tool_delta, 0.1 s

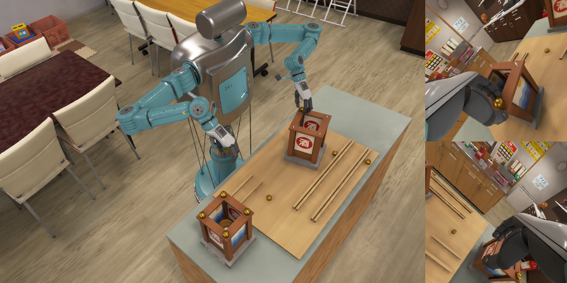R -34 945 823, 0 100 0, 73 0 -68, 46, tips 15 16 124, 21 77 125, 4 77 125. L 326 1047 1170, 0 100 1, -47 -1 88, 33, tips 15 -23 124, 24 -71 126, 6 -71 126. Base. Camera 2101, -7 73 68, 100 10 0

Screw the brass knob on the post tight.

R499500500500500500501t500500500i500500500m500500500 L500498500500501443490t500494500i500504499m500505499 B500500500
